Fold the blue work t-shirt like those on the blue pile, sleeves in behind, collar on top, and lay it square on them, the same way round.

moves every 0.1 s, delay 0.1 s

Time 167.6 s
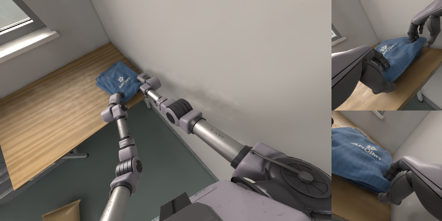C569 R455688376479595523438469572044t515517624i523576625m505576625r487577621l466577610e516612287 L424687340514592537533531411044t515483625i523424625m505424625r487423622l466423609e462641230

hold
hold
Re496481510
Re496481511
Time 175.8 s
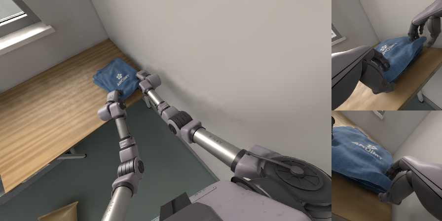C569 R455679375479595524438468572043t515518624i523576626m505576625r487576621l466576610e518624278 L424678340513592537533531411043t515482625i523424625m505424625r487424622l466424609e464641229

R500502499t500504500i499494499m500496500r500496500l501497500 L500502500t500495500i500505500m500505500r500506500l501505500
Rt500504500i499493499m500496500r500496500l501497500 Lt500495500i500505500m500505500r500506500l501505500
Rt500504500m500496500r500496500l501496500 L500503499t500495500i500505500m500505500r501506500l501505500
R501503499t500504500m500495500r500496500 L500503499t500495500i500505500m500506500r501506499l501505500
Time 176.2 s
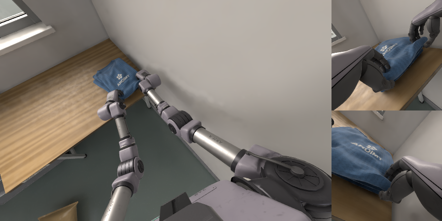C568 R455679375479595524438468572033t515523624i523571625m505572625r487571621l467572610e518623278 L424678340513592537533531411031t515476625i522431625m505429626r487428622l467430609e464641230

Rt500504500i500495500m500495500r500496500l501496500 L500503498t500494500i500505500m500506500r501507499l501505500
R501503498t500504500m500495500r500496500l501495500 L500503498t500494500i500505500m500506500r500502499l501505500
Rt500504500i500495500m500495500r500496500l501494500 L500503498t500494499i499506500m500507499l501505500
R501504498t500504500i499494500m500495500r500496500l501494499 L500503498t500494500i499506500m500508499l501505500
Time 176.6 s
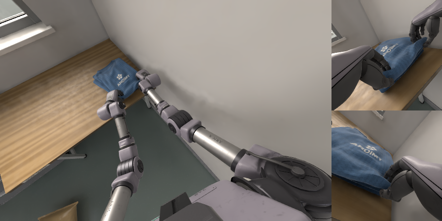C568 R454679376479595524438468572025t515528624i522567626m505568625r488566621l468567610e518623279 L424678341513592537533531411020t515470625i522437626m505433626r487432622l469437609e464641230

R500504498t500504500i499493500m500494500r500496500l501493499 L499503498t500494500i499506500m500503499l501505500
Rt500505500i499492499m500494499r500495500l501494500 Li499507500l501505500
R501504497t500505500i499491499m500493499r500495500 L499503498t500493499i499508499l501505500
Rt500506500i499491499m500493499r500495500l501496500 L499503499t500492499i499509499l501505500
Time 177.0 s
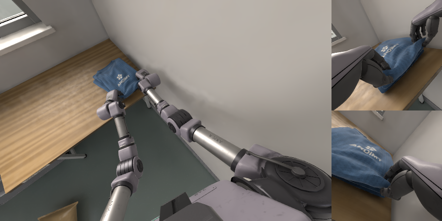C568 R454678376479595524438468572017t515532625i522563626m505564626r488561622l469559609e518622279 L423678341514592537533531411012t515466625i521442627m505436626r487432621l470443609e463640230

R501504498t500506500i500496499r500495500l501494500 Lt500493499i499509498l501505500
Rt501507499m500493499r500494500 L499503498t501484495i499512496m500505498l500502500
Rt501508499m500499499r501494500l501495500 Lt503469487i498519492m500510497r500502500l500501500
R501504497t501508499i500498499r501493499l501495500 Lt506458477i498525488m500513495r500504499
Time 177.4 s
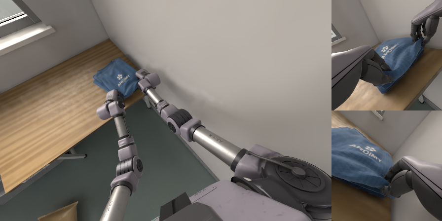C568 R454678376479595524438468572010t514536625i522561626m505561626r488556622l471553610e518621279 L423677341514592537533531411008t515465626i521445627m505437625r487432621l471449609e463640231

Rt501513496i499491497m500494498r500497499l500501500 Lt506460478i498526488l500501500
Rt503526489i499483494m500490497 Lr500503499
Rt505537480i498476491m500487495r500498499
R501504497t506537479i498477490m500487494r501492497l500501500 L500503497r500502500
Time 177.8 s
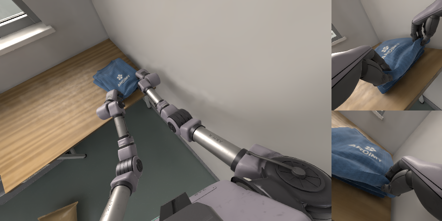C568 R454678376479595524438468572005t515540625i522560626m505560626r489554623l471552609e518621279 L423677341514592537533531411005t515462625i521444627m505440625r488435620l471449609e463640231

Ri498477490r501492497
Rl500499500 Lr500502500
L500503498t505461479r500503500
Ri498477490 Li498527488
hold
Lr500503499
Rm500487495
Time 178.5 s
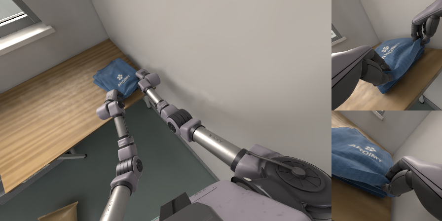C568 R454678376479595524438468572004t514540624i521559626m505558626r489553622l471552610e518621279 L423677341514592537533531411004t515462625i521444627m505440625r488437621l471449609e463640231

Lr500503499
Lm500510496
hold
R501503498 L500502498
R500500499 L500500499
R500496501t506537479 L500496501m500510496l500501500
R499492501i498477490l500499500 L499492502498500500500t505460479
R499488501 L498489503498500499500i498528487r500502500
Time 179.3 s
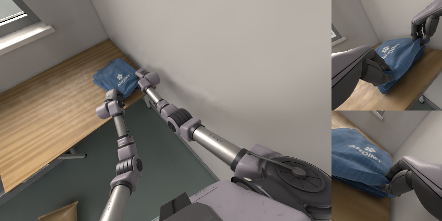C569 R454677376479595523438469572003t514540624i521559626m505558626r489553622l471552610e517621280 L423676342514592537533530411004t515462625i521444627m505441625r488438620l471450609e462640231

R497485502501500500500 L497485504498500499500
R497483503 L496483504497499499500t506460478m500510496r500502500
R496481504501500500500r500494497 L496481504497497500500
R496482504501499501500 L496481506497496501500r500502500
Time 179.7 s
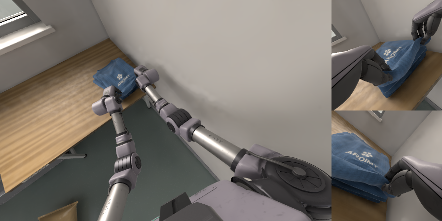C569 R452670377479595524438468572003t514540624i521559626m505558626r489552622l471551610e517621280 L422670343514593533535527410004t515462625i521444627m505441625r488440620l471450609e461638234

R495482504502499501500 L495482506497496501500
R495483505502499500500 L494483506497497501500r500502500
R494481506 L494483507497497501500
R494482506501499501500 L494482508497496501500r500502499
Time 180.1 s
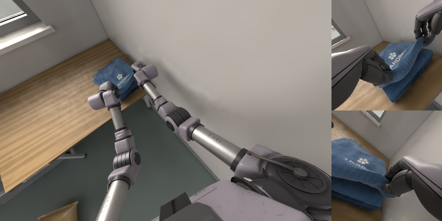C569 R450662379478594526437466570003t514540624i521559626m505558626r489552622l471551610e516619280 L419662345511595530540523411004t515462625i521444627m505442625r488442621l471450609e461634238

R495483505501498501500 L494483507498495502500r500502499
R495483505502498500500 L494483506498495502500
R494483505i498476490 L494484506498495502500
R493484505501499500500 L494485507498495502500
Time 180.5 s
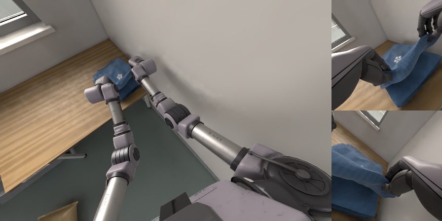C569 R448655382477593528436464568003t514540624i521559626m505558626r489552622l471551610e514615283 L416655348507596528546521414004t515462625i521444627m505442625r488443620l471450609e460630243

R495487505 L495487506498496502500
R497490504501499500500t506538479 L497490504498497501500
R498493502i498476489 L498493502499498501500
R498497501m500488494 L499497501
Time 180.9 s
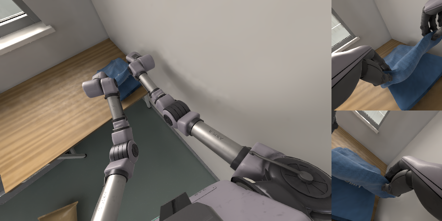C569 R446649384477593529435463566003t514540624i521558626m505557626r489551622l471551610e513611285 L414649350504597525550520416004t515462625i521444627m505442625r488443620l471450609e460626247

hold
Lt506459478
hold
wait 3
R500498500 L500498500
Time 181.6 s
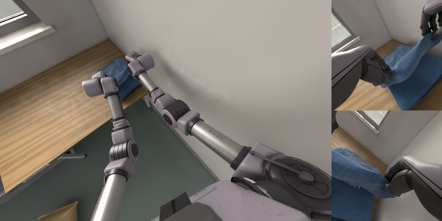C569 R445649384477593529435463566003t514540624i521558626m505557625r489551622l471551610e513610285 L414649351503597525550520416004t514462625i521444627m505442625r488443620l471450609e460625247

R500495500e501495500 L500495500e500494500
R500490500e501490500 L500490501e500489500
R500485501e501485500 L500486501e500484500
R500481500e501482500 L500481500e500481500
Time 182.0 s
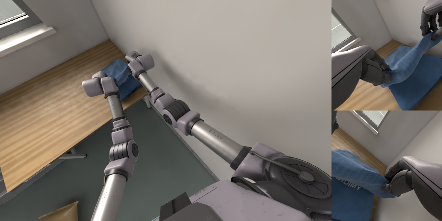C569 R445649384477593529435463566003t514540624i521558626m505557625r489551622l471551610e513611285 L414649351503597525550520416004t514462625i521444627m505442625r488443620l471450609e460626247

R500477500e500479500 L500476500e500478500
R500473500e500479500 L500473500e500477501
R500476500e500480500 L500476500e500479501
R500480500e500480500 L500479500e500480500
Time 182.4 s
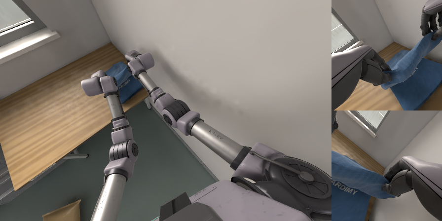C569 R445647384477593529435463566003t514540624i521558626m505557625r489551622l471551610e513611285 L414647351503597525550520416004t514462625i521444627m505442625r488443620l471450609e460626248

R500480500e500480500 L500480500e500480500
R500480500e501480500 L500481500e500480500
R500480500e501480500 L500480500e500479500
R500479500e501479500 L500479500e500479500
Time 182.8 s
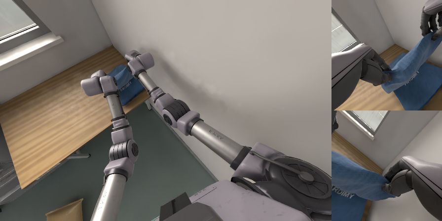C569 R445647384477593529435463566003t514540624i521558626m505557625r489551622l471551610e513611285 L414647351503597525550520416004t514462625i521444627m505442625r488443620l471450609e460626248

R500479500e500479500 L499479500e500479500
R500479500e500479500 L499479500e500479500
R500478500e500479500 L500478500e500478500
R500479500e500479501 L500480500e500479500
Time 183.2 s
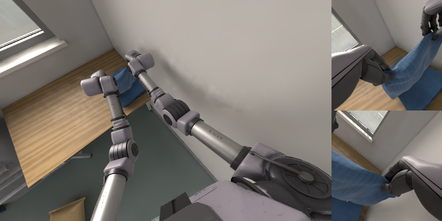C569 R445647384477593529435463566003t514540624i521558626m505557625r489551622l471551610e513611285 L414647351503597525550520416004t514462625i521444627m505442625r488443620l471450609e460626248

R500480500e500479501 L500480500e500479500
R500479500e501479500 L500479500e500479500
R500479500e501479500 L500478500e500479500
R500478501e500479500 L500478500e500479501
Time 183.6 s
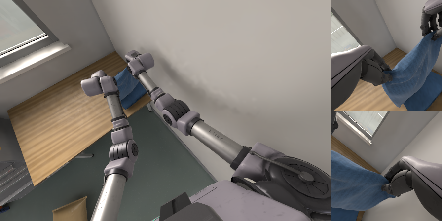C569 R445647384477593529435463566003t514540624i521558626m505557625r489551622l471551610e513611285 L414647351503597525550520416004t514462625i521444627m505442625r488443620l471450609e460626248

R500479500e500480501 L500480500e500479500
R500480500e501480500 L500480500e500479500
R500479500e500479500 L500478500e500478500
R500479500e500479500 L500479500e500479500
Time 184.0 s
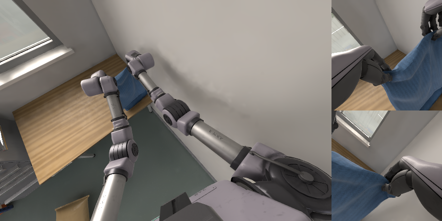C569 R445647384477593529435463566003t514540624i521558626m505557625r489551622l471551610e513611285 L414647351503597525550520416004t514462625i521444627m505442625r488443620l471450609e460626248

R500480500e501479500 L500480500e500478500
R500484500e501478501 L500484500e500479499
R500489500e501483501 L500489500e500484499
R500494500 L500494500
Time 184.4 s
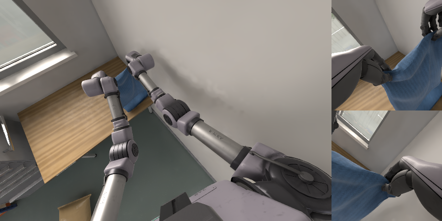C569 R445649384477593529435464566003t514540624i521558626m505557625r489551622l471551610e513611285 L414649351503597525550520416004t514462625i521444627m505442625r488443620l471450609e460626247

hold
R500499500
hold
hold
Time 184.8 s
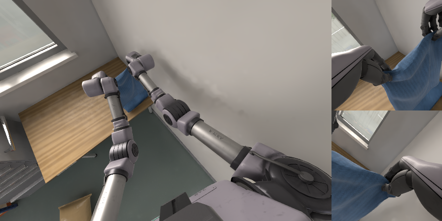C569 R445649384477593529435464566003t514540624i521558626m505557625r489551622l471551610e513610285 L414649351503597525550520416004t514462625i521444627m505442625r488443620l471450609e460625247

hold
hold
hold
hold
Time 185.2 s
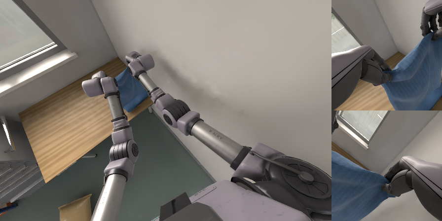C569 R445649384477593529435463566003t514540624i521558626m505557625r489551622l471551610e513610285 L414649351503597525550520416004t514462625i521444627m505442625r488443620l471450609e460625247

hold
hold
hold
hold
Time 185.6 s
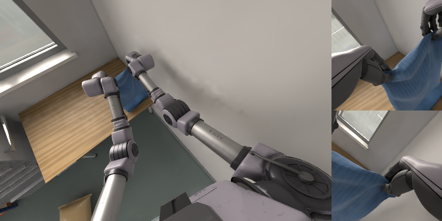C569 R445649384477593529435463566003t514540624i521558626m505557625r489551622l471551610e513610285 L414649351503597525550520416004t514462625i521444627m505442625r488443620l471450609e460625247

hold
hold
hold
hold
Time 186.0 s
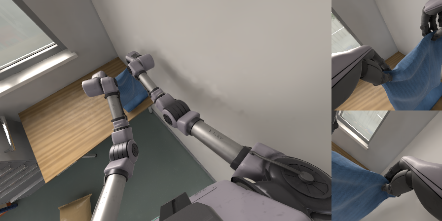C569 R445649384477593529435463566003t514540624i521558626m505557625r489551622l471551610e513610285 L414649351503597525550520416004t514462625i521444627m505442625r488443620l471450609e460625247

hold
hold
hold
hold
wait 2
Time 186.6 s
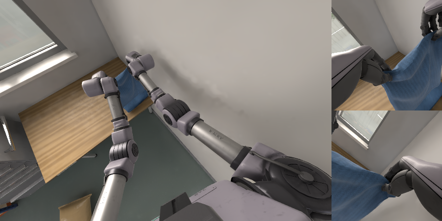C569 R445649384477593529435463566003t514540624i521558626m505557625r489551622l471551610e513610285 L414649351503597525550520416004t514462625i521444627m505442625r488443620l471450609e460625247

hold
hold
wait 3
B505502500
B514506500
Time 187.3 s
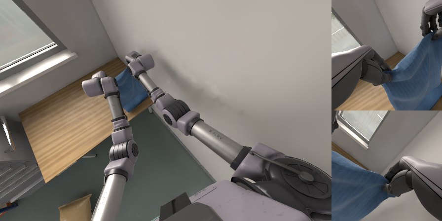C569 R445649384477593529435464566003t514540624i521558626m505557625r489551622l471551610e513610285 L414649350503597525550520416004t514462625i521444627m505442625r488443620l471450609e460625247

B524510500
B533514500
Lr500501500 B542518499
B549521499
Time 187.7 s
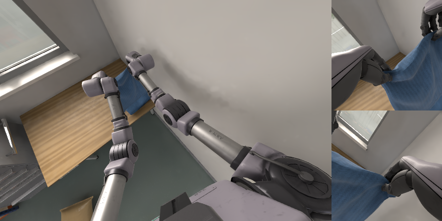C569 R445649384477593529435464566003t514540624i521558626m505557625r489551622l471551610e515610283 L414649350503597525550520416004t514462625i521444627m505442625r488443620l471450609e462625246

B554523499
Lr500502500 B559524499
B561525500
B563527500
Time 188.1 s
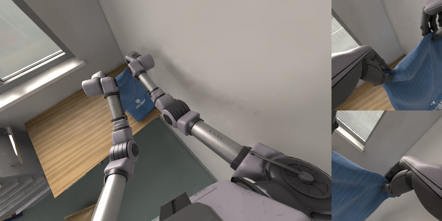C569 R445649384477593529435463566003t514540624i521558626m505557625r489551622l471551610e515610283 L414649350503597525550520416004t514462625i521444627m505442625r488443621l471450609e462625245

Lr500503499 B563527499
B559525499
L501501500 B556523499
B551522500
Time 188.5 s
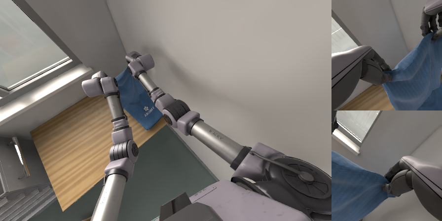C569 R445649384477593529435463566003t514540624i521558626m505557625r489551622l471551610e515610283 L414649351503597525550520416004t514462625i521444627m505442625r488444620l471450609e462625245

B545519500
B537515500
B527511499
B518508499
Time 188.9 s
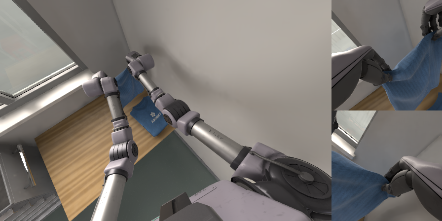C568 R445649384477593529435463566003t514540624i521558626m505557625r489551622l471551610e514610284 L414649351503597525550520416004t514462625i521444627m505442625r488444620l471450609e461625246

B508504500
hold
hold
hold
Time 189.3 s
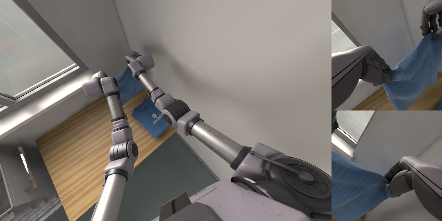C569 R445649384477593529435464566003t514540624i521558626m505557625r489551622l471551610e513610285 L414649351503597525550520416004t514462625i521444627m505442625r488444620l471450609e460625247

hold
hold
hold
hold
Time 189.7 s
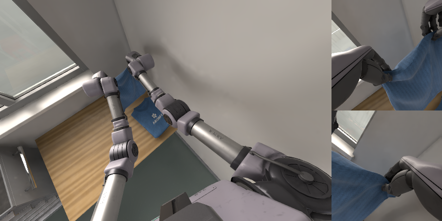C569 R445649384477593529435463566003t514540624i521558626m505557625r489551622l471551610e513610285 L414649351503597525550520416004t514462625i521444627m505442625r488444620l471450609e460625247

hold
hold
hold
hold
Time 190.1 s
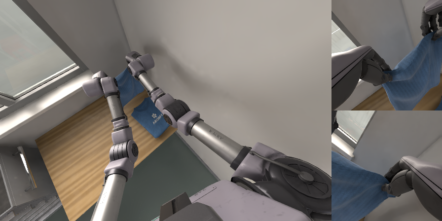C569 R445649384477593529435463566003t514540624i521558626m505557625r489551622l471551610e513610285 L414649351503597525550520416004t514462625i521444627m505442625r488444620l471450609e460625247

hold
hold
hold
hold
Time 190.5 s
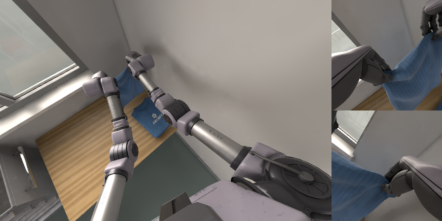C569 R445649384477593529435463566003t514540624i521558626m505557625r489551622l471551610e513610285 L414649351503597525550520416004t514462625i521444627m505442625r488444620l471450609e460625247

hold
hold
hold
hold
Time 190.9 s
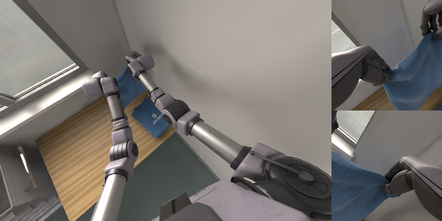C569 R445649384477593529435463566003t514540624i521558626m505557625r489551622l471551610e513610285 L414649351503597525550520416004t514462625i521444627m505442625r488444620l471450609e460625247

hold
hold
hold
hold
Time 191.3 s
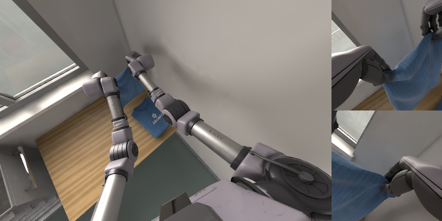C569 R445649384477593529435463566003t514540624i521558626m505557625r489551622l471551610e513610285 L414649351503597525550520416004t514462625i521444627m505442625r488444620l471450609e460625247

hold
hold
hold
hold
